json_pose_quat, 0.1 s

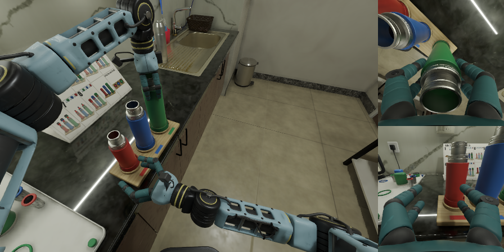R 340 152 937, 43 90 0, 90 -43 0, 69, tips 19 -42 131, 19 43 132, -19 42 131, -19 -43 132. L 590 115 1060, 0 0 -100, 96 27 0, 51, tips 19 33 131, 19 -34 131, -19 -34 131, -19 34 131. Base. Camera 133 -2 1368, 68 -2 -74, -3 -100 0
{"right": {"position": [0.340, 0.152, 0.937], "rotation": [0.377, -0.597, -0.377, -0.599], "gripper": 0.069, "thumb": [0.019, -0.042, 0.131], "index": [0.019, 0.043, 0.132], "middle": [-0.019, 0.042, 0.131], "ring": [-0.019, -0.043, 0.132]}, "left": {"position": [0.590, 0.115, 1.060], "rotation": [0.001, -0.605, -0.796, 0.001], "gripper": 0.051, "thumb": [0.019, 0.033, 0.131], "index": [0.019, -0.034, 0.131], "middle": [-0.019, -0.034, 0.131], "ring": [-0.019, 0.034, 0.131]}, "base": [0.000, 0.000, 0.000]}

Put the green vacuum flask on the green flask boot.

{"right": {"rotation": [0.377, -0.597, -0.377, -0.600], "middle": [-0.019, 0.043, 0.132]}, "left": {"position": [0.590, 0.115, 1.045], "gripper": 0.036, "thumb": [0.019, 0.014, 0.126], "index": [0.020, -0.003, 0.122], "middle": [-0.018, -0.004, 0.122], "ring": [-0.018, 0.004, 0.122]}}
